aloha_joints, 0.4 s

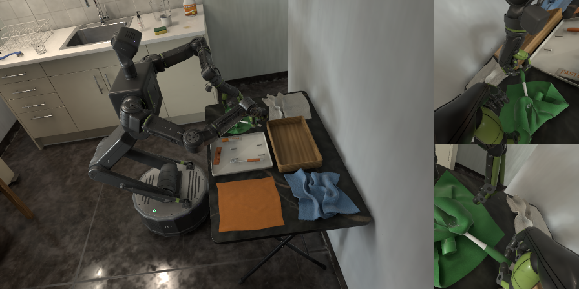R joints 70 26 -61 68 81 -66 -27, 609 -92 27, 0 0 -100, 50 86 0, 3, tips 19 31 109, 19 54 110, 6 45 62, -10 43 56, -22 42 51. L joints 96 25 -95 108 59 -74 76, 493 11 86, -1 1 -100, -97 23 1, 56, tips 15 -12 124, 21 -83 125, 4 -83 125, -12 -83 121, -27 -85 109. Torso joints 259. Base. Camera 547 -1335 1029, -10 74 -66, 99 0 -15
[1.684, 0.437, -1.665, 1.882, 1.032, -1.300, 1.321, 0.58, 0.015, -0.012, 0.124, 0.021, -0.083, 0.125, 0.004, -0.083, 0.125, -0.012, -0.083, 0.121, -0.027, -0.085, 0.109, 1.219, 0.449, -1.069, 1.179, 1.421, -1.160, -0.469, 0.04, 0.019, 0.031, 0.109, 0.019, 0.054, 0.110, 0.006, 0.045, 0.062, -0.010, 0.043, 0.056, -0.022, 0.042, 0.051, 0.259, 0.000, 0.000, 0.000]

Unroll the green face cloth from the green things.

[1.609, 0.412, -1.707, 1.870, 0.926, -1.286, 1.385, 0.59, 0.015, -0.012, 0.124, 0.021, -0.083, 0.125, 0.004, -0.083, 0.125, -0.012, -0.083, 0.121, -0.027, -0.085, 0.109, 1.218, 0.449, -1.069, 1.179, 1.421, -1.159, -0.471, 0.00, 0.018, 0.038, 0.103, 0.021, 0.044, 0.104, 0.006, 0.045, 0.062, -0.010, 0.043, 0.056, -0.022, 0.042, 0.051, 0.259, 0.000, 0.000, 0.000]
